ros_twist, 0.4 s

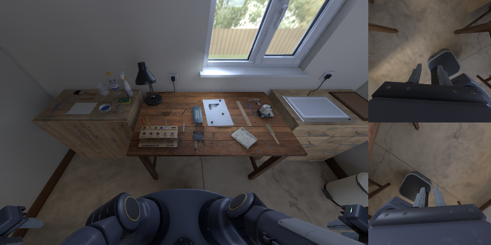R 34 -472 281, 0 0 -100, -76 -65 0, 22. L 31 472 283, 0 0 -100, 76 -65 0, 40. Base. Head 0 50. Camera 46 0 779, 64 0 -76, 0 -100 0

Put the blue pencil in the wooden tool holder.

right_twist: {linear: {x: 0.000, y: 0.004, z: 0.003}, angular: {x: 0.00, y: 0.00, z: 0.00}}
right_gripper: {position: 0.022}
left_twist: {linear: {x: -0.001, y: 0.003, z: -0.001}, angular: {x: 0.00, y: 0.00, z: 0.00}}
left_gripper: {position: 0.040}
cmd_vel: {linear: {x: 0.045, y: -0.063}, angular: {z: 0.000}}
head: {pan: 0.00, tilt: 0.00}
